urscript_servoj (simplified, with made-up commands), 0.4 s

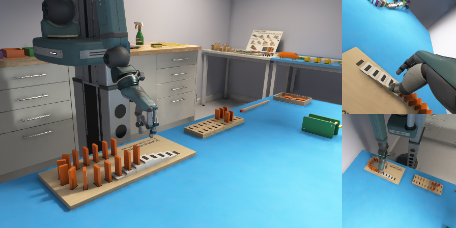R joints -85 47 124 -29 0, 86 485 108, 0 2 -100, 8 100 2, 18, tips 15 24 125, 16 70 125, 7 44 74. Torso joints 722. Base. Camera 648 1075 433, -71 -63 -31, -66 75 2
servoj([-1.4881, 0.8231, 2.1566, -0.5031, -0.0031])
rq_move(208)
set_thumb([0.015, 0.024, 0.125])
set_index([0.016, 0.070, 0.125])
set_middle([0.007, 0.044, 0.074])
set_torso([0.722])
set_base([0.000, 0.000, 0.0000])

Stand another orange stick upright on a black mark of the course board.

set_thumb([0.015, 0.023, 0.125])
set_base([-0.090, 0.000, -0.0012])
